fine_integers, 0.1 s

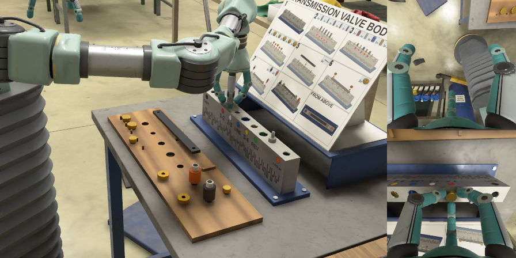R 566 -405 118, 0 0 -100, 85 53 0, 25, tips 0 -21 146, 18 10 146, -18 10 146. L 439 109 281, 0 0 -100, 0 -100 0, 142, tips 0 82 147, 71 -41 147, -71 -41 147. Base. Camera -411 -1007 644, 71 52 -48, 61 -79 4
56650,-40503,11834,-15192,-27483,44,2493,0,-2060,14616,1789,979,14613,-1771,1010,14629,43884,10947,28076,-31395,-12,30,14210,0,8201,14657,7109,-4106,14653,-7108,-4105,14653,0,0,0

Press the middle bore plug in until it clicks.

56576,-40550,12554,-15192,-27479,44,2743,0,-2223,14616,1867,1012,14615,-1933,1071,14628,43888,10954,28075,-31407,-14,15,14210,0,8202,14656,7109,-4106,14653,-7108,-4105,14653,2,10,6
